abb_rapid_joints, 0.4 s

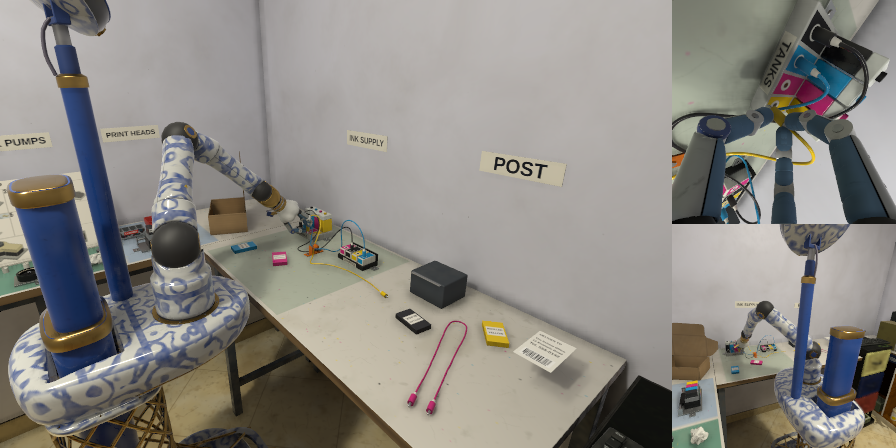R joints -71 47 -45 106 -34 1 82, 607 280 70, 73 1 -68, 68 -2 73, 11, tips 0 -21 146, 9 5 144, -8 5 144. Torso joints 522. Base. Camera -145 -893 602, 57 74 -36, 79 -61 0
MoveAbsJ [-71.0,47.0,-45.2,105.7,-34.0,0.8,82.0], vmax, fine, tool0;
g_MoveTo 11.0;
Set_thumb [0.0,-21.2,146.4];
Set_index [8.7,4.7,144.1];
Set_middle [-8.0,4.7,144.2];
Set_torso [522.4];
Set_base [0.0,0.0,0.0];

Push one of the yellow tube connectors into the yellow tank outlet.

MoveAbsJ [-80.7,58.0,-56.8,106.7,-27.9,-5.6,86.5], vmax, fine, tool0;
g_MoveTo 0.0;
Set_thumb [0.0,-21.4,146.4];
Set_index [-4.3,4.1,137.7];
Set_middle [5.2,3.8,137.3];
Set_base [0.0,0.2,0.0];
